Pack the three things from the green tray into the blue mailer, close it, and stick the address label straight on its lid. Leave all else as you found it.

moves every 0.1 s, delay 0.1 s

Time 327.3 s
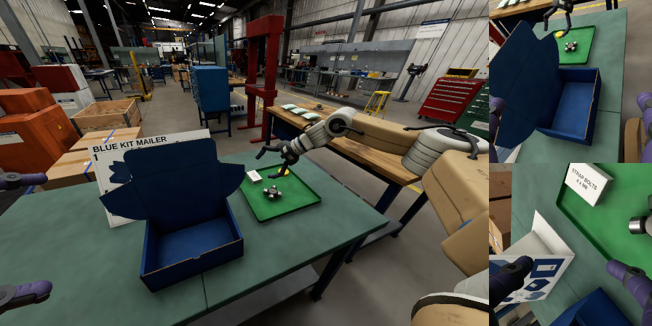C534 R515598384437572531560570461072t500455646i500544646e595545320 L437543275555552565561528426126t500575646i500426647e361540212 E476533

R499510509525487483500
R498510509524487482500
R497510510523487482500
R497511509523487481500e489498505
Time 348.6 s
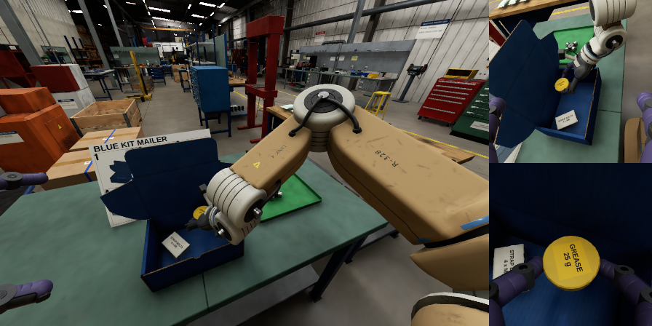C534 R463611332452568556576500565047t500468646i500532646e530532320 L437543275555552565561528426126t500575646i500426647e362540213 E476533

R495535507497499498500
R497528505498499498500
R499518503
R500513501499500500500
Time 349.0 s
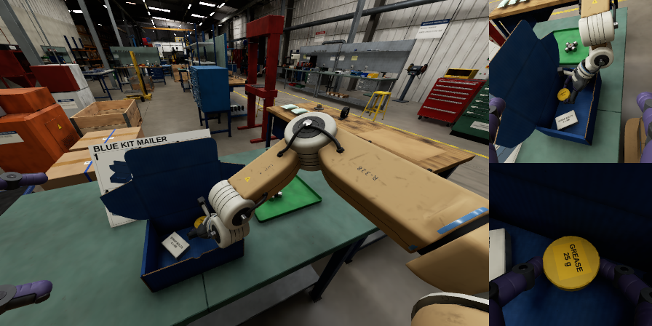C534 R461625335454571553575499566047t500468646i500532646e530541321 L437543275555552565561528426126t500575646i500426647e362540213 E476533

R500510500
R501505500
hold
hold
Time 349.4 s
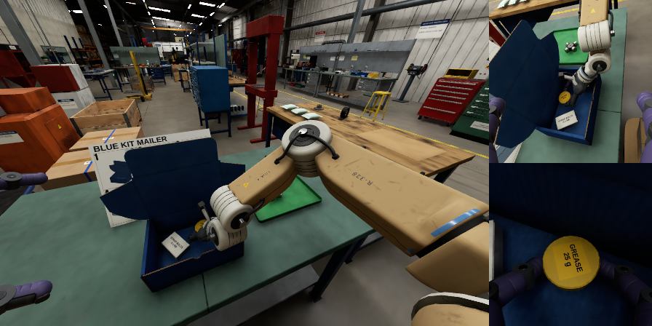C534 R460630335455572553575500566047t500468646i500532646e530544322 L437543275555552565561528426126t500575646i500426647e362540213 E476533

hold
R501497499t500509498i500488498
R502494499t500499500i500499500
R503484497t500498500i500502500
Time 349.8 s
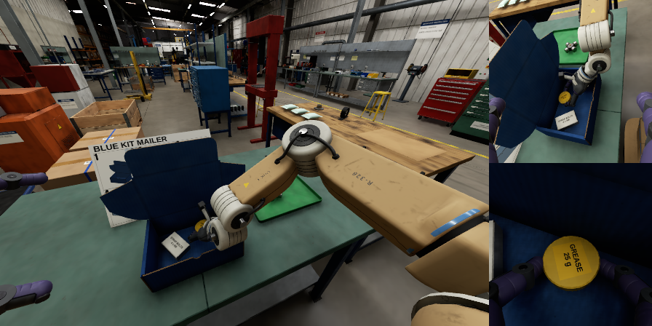C534 R461629335454572553575500566049t500467646i500533646e530543322 L437543275555552565561528426126t500575646i500426647e362540213 E476533

R505473495t500496500i500504500
R509462491t500492500i500508500e504469497
R513454488i500508500
R521453492498501498500i500505500
